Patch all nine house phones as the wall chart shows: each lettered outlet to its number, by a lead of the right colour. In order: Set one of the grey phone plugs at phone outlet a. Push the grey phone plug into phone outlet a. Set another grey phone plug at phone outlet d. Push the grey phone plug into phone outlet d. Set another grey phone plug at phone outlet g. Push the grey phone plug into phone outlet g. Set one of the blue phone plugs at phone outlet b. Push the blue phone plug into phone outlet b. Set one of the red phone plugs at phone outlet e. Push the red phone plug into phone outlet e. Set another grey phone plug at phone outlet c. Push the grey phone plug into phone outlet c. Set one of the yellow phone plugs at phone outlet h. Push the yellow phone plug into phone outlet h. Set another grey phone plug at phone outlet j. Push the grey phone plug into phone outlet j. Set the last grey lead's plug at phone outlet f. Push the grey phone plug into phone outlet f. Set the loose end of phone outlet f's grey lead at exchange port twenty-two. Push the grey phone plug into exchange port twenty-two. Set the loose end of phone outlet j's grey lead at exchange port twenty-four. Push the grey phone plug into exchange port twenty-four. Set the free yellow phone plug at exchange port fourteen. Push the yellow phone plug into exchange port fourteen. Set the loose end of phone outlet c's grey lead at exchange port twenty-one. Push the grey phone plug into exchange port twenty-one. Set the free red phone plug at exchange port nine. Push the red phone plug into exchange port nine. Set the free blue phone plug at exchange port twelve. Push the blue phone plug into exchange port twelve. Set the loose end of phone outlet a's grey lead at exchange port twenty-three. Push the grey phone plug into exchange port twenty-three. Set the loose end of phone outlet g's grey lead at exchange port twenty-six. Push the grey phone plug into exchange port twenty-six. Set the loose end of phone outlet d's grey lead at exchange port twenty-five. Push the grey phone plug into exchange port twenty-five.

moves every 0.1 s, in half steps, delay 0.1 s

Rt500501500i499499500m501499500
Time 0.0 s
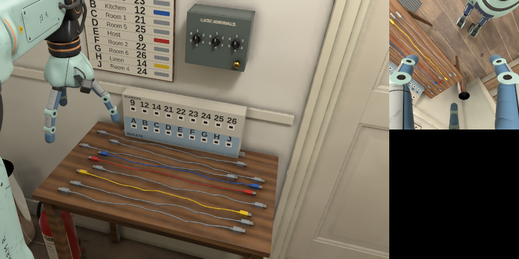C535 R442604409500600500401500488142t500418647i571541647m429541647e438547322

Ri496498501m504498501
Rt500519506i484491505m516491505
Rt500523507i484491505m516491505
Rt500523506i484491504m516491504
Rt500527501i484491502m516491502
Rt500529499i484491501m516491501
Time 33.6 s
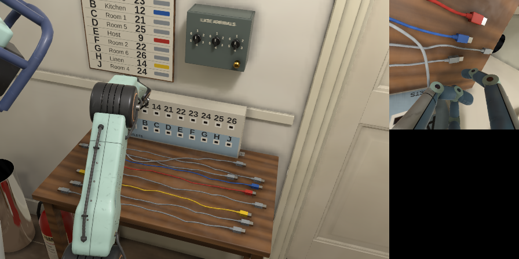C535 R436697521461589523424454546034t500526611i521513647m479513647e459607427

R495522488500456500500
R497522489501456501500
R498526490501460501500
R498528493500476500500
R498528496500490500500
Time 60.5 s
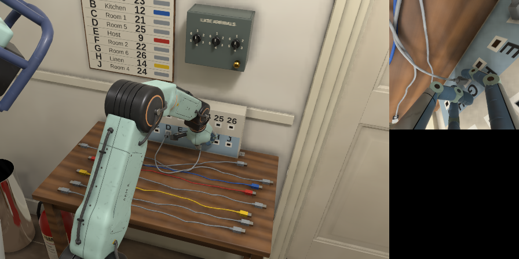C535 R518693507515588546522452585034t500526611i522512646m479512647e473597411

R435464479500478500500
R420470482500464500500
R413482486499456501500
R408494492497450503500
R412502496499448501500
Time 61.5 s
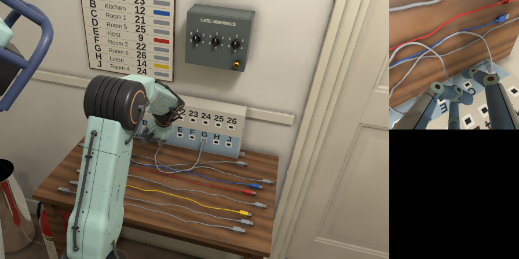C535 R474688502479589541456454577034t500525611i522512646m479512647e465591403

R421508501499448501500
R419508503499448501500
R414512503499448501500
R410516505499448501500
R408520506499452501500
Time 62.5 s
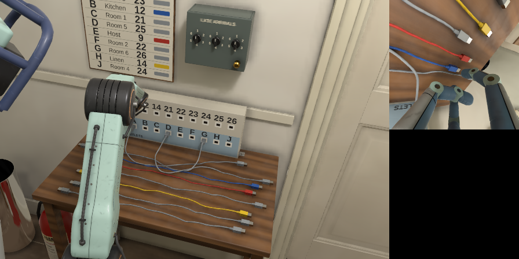C535 R430696504456589512414455524034t500526611i522512646m479512647e458600419

R500500500
R500500500500500500500
R500500500
R500504500
R499524499
R496546496499498499500
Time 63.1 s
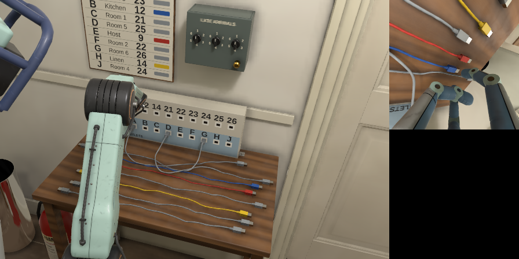C535 R430697504456589513414454523034t500526611i522512646m479512647e458600420

R496550496
R499542499
R500524503
R502508507
hold
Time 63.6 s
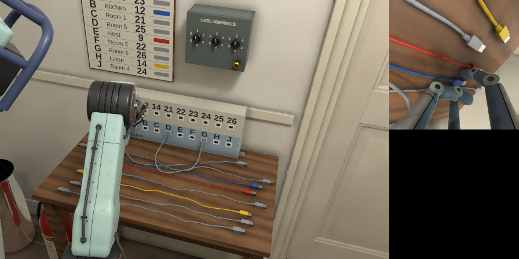C535 R429707504456589511414455523033t500525611i522512646m480512646e458604424

hold
hold
Ri493497501m506496501
Ri487493494m513492494
Ri486492493m514492493
Ri487492492m513492492
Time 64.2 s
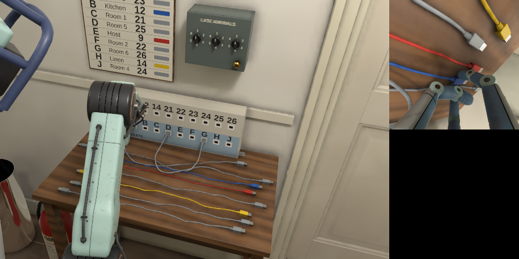C535 R430707505456589511414455523022t500525611i514507644m486507644e458604424

Ri486494492m514494492
Ri485497492m515497492
hold
Ri486499493
Rt500500499
Rt500500498
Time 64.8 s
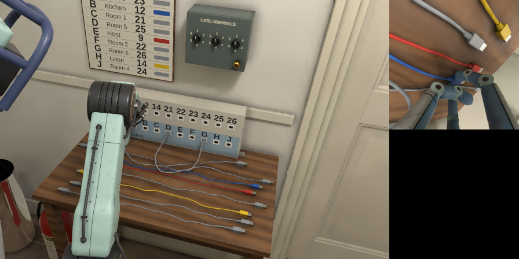C535 R430707505456589511414455523018t500526610i513503642m487503642e458604424

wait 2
R499480483500508500500
R497456465500518500500
R495440452501530501500
R496436451501542501500
R508436461500548500500
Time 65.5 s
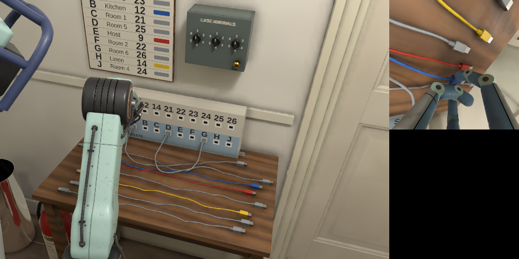C535 R429699498458589518418454534018t500525609i513503642m487503642e458596414

R522440479500550500500
R530458503499548501500
R535474521499548501500
R540484530500550500500
R540490530501550499500
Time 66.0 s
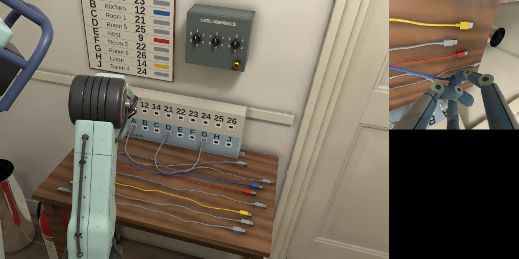C535 R435686496470589535442453567018t500525609i513503642m487503642e458588398

R540494530501550499500
R540496530500550500500
R543500530500550500500
R545504530501550499500
R546508533501550499500
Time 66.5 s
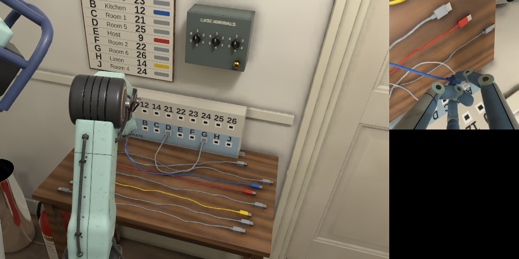C535 R447684504489588545479453586018t500525609i513503642m487503642e458588399

R545516540501550499500
R537528552501548499500
R529536558501542499500
R518536554501526499500
R512528543501512499500
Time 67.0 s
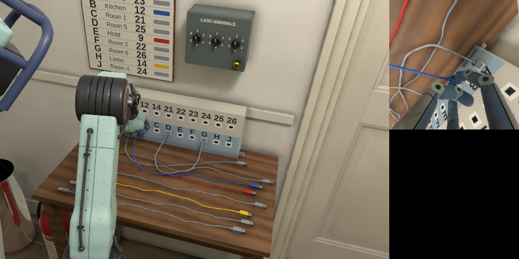C535 R459690516510588546517453586018t500525609i513503642m487503642e457594411

R507516525
R502506507500500500500
hold
hold
hold
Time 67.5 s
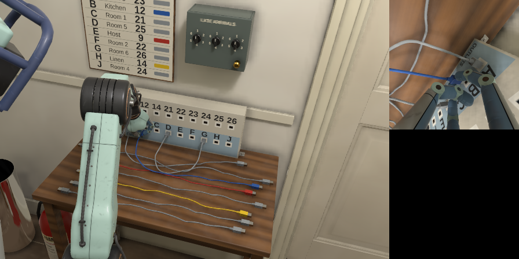C535 R460694522513588546522453585018t500525609i513503642m487503642e456598417

R500500506501502499500
R502500513
R502500515
R504500514
R504500514
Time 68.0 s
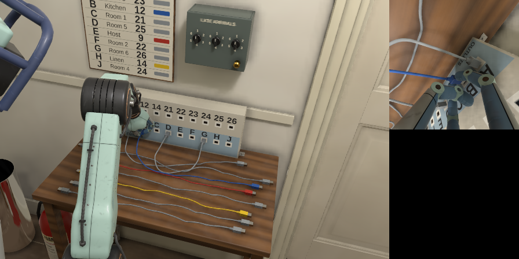C535 R461694524514588546522452585018t500525609i513503642m488503642e456599418

R504502514
hold
R500500503
R500500500
hold
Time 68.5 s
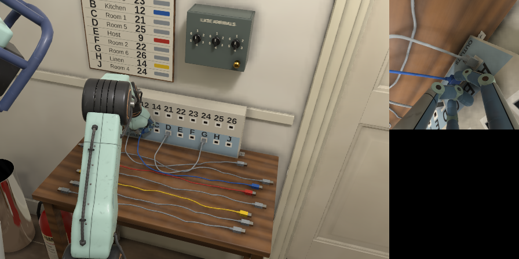C535 R461694526514588546522452585018t500525609i513502641m488501641e456600420

hold
hold
Rt500500499i506504499m494504499
Ri506505499m494505499
Rt500500501i505505499m495505499
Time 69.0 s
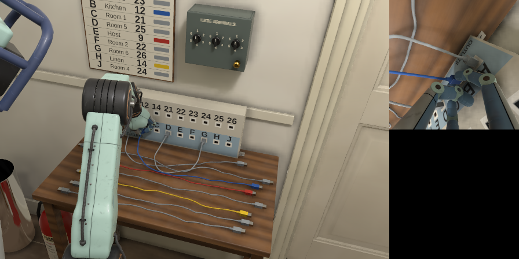C535 R461694526514588546522452585023t500526608i516504640m484504640e456600420

Ri507506500m493506500
Rt500500502i505506504m494506504
Rt500500502i500503504m499503504
Ri496500503m503501503
Ri497500503m502501503
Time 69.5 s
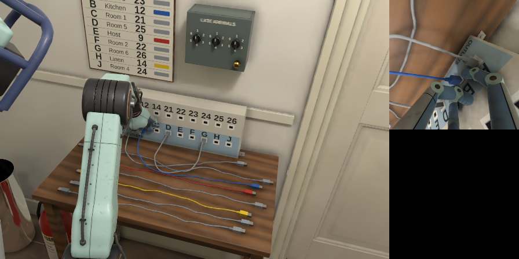C535 R461694526514588546522452585033t500526611i521511644m479510644e456600420

Ri500501502
Ri501501502
hold
hold
R495500479
R491502459
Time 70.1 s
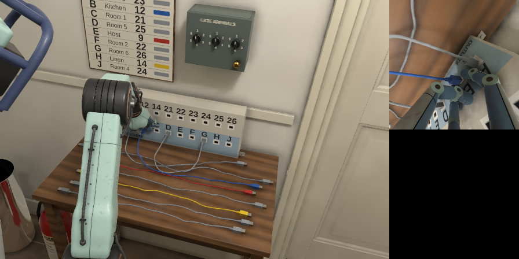C535 R461694526514588546522452585032t500526611i520511647m480511646e456600420

R494500468
R498500490
hold
hold
Ri492496500m507496501
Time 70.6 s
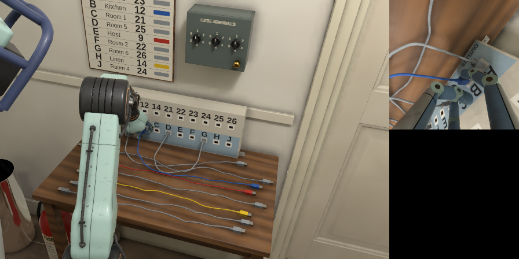C535 R460694521514588546522452585032t500526611i520511647m480511646e456597416

Ri493497501
Ri493497501m507496501
Ri493496499m507496499
hold
Ri492495498m508496498
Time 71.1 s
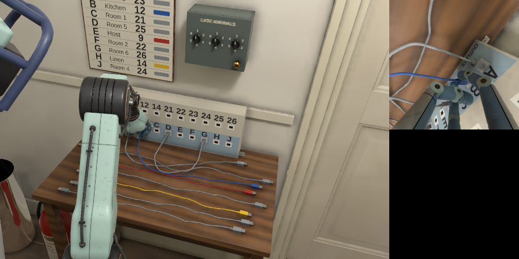C535 R460694521514588546522452585021t500526611i513507648m487507648e456597416

Ri491496497m510496497
Ri489496496m511496496
Ri488497495m513497495
Ri486498493m514498493
Ri486500493m514500493
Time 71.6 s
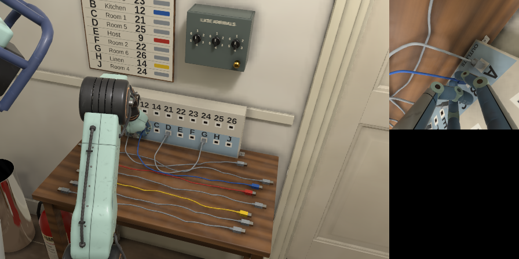C535 R460694521514588546522452585016t500526611i511504648m490504648e456597416

hold
hold
R500500503
R499500507
R501500511
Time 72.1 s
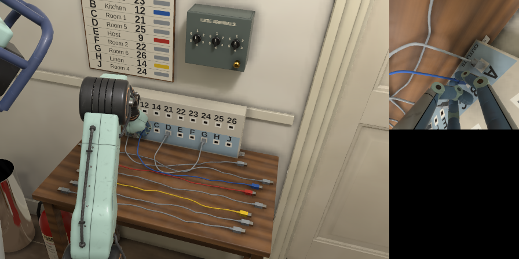C535 R460694521514588546522452585016t500526611i511504648m489504648e456598416

R502500513
R504500514
R504498517i497504500m503505500
R501496514t500500499i498509501m502510501
R501496511t500500497i500514503m500514503
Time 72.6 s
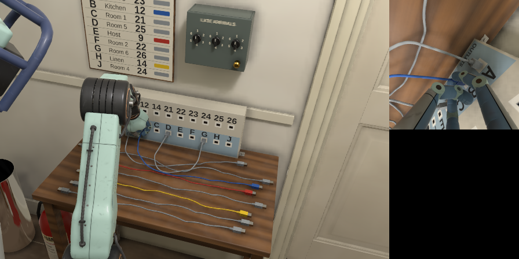C535 R460694523514588546522453585012t500526611i508499645m492498645e456599418

R505498510i503516504m497516503
R509500511t500499497i505517504m495517504
R506502511i505517504m496517503
R501502511
R497500506
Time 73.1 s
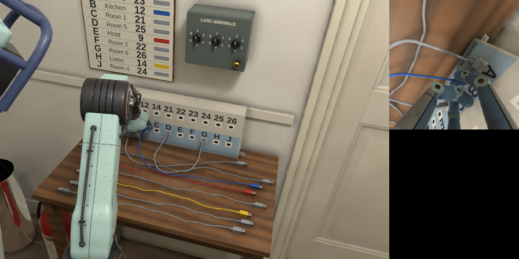C535 R461694523514588546522452585019t500525607i511502646m487511648e456599418

R499498499t500500502i497505501m507486497
Ri496507501m507483496
Rt500501502i494507500m507486496
Rt500501503i492508500
Ri492509499m504497498
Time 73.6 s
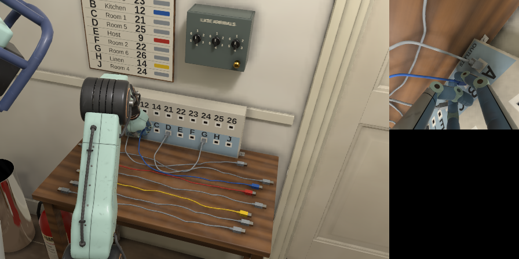C535 R460694523514588546522452585014t500525609i509504647m489502647e456599417

Rt500500501i504510500m493502499
Ri504509500
R501498501t500500497i504508500m493504500
Rt500499497i505507499m492506501
Rt500499497i505506499
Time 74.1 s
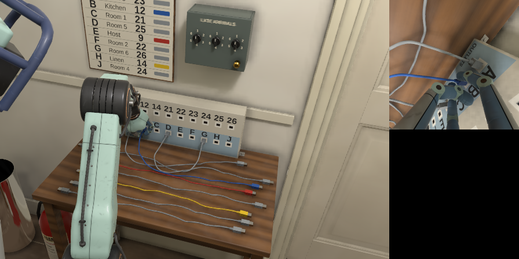C535 R460694523514588546522452585023t500526609i513508646m483505646e456599417

Ri507503499
Ri509502501
Ri505500501m500502500
Rt500500501i502500501m501503500
Rt500501502
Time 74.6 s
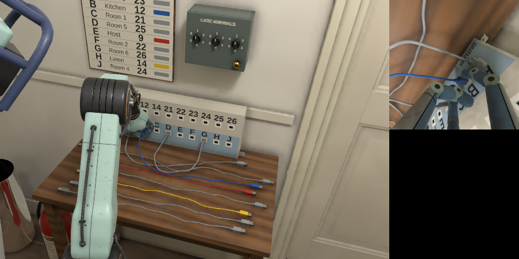C535 R460694523514588546522452585033t500525608i522512646m478510647e456599417

hold
Rt500500502
Rt500500502m500501500
R499496499
R498478490500498500500
R495456479500492500500
R485448465500474500500
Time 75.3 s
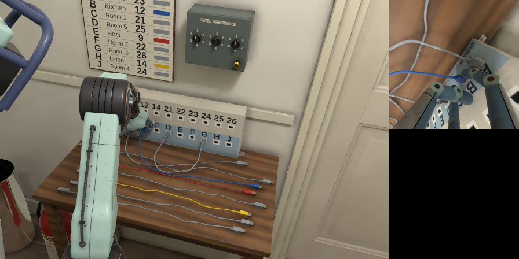C535 R460691522513588546521452585034t500525611i522512646m479512647e456597416

R477454457500458500500
R471472458497454500500
R464488459497452500500
R463500464499450501500
R466506466499450501500
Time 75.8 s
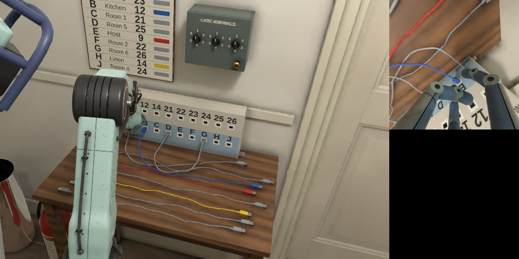C535 R450683510492588547482452586034t500526611i522512646m479512647e458589402

R467510471499450501500
R466510472497450500500
R466512472497450500500
R466512472499450501500
R466512472499450501500
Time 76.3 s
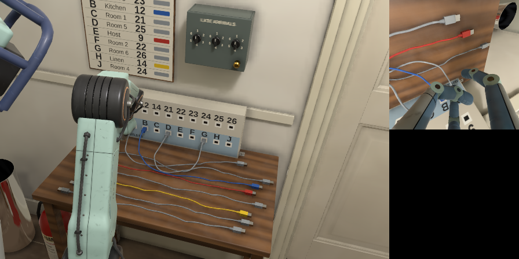C535 R441685502474589538448454572034t500526611i522512646m479512647e458589401

R463510472499450499500
R460512472499450499500
R459514474499450501500
R453522477499450501500
R452530484499454499500
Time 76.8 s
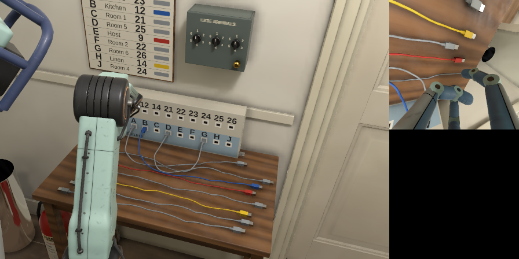C535 R430689494460589522421454541034t500525611i522512646m479512647e458591404

R464536508499464499500
R479536527499476501500
R490524523499486501500
R498508509
hold
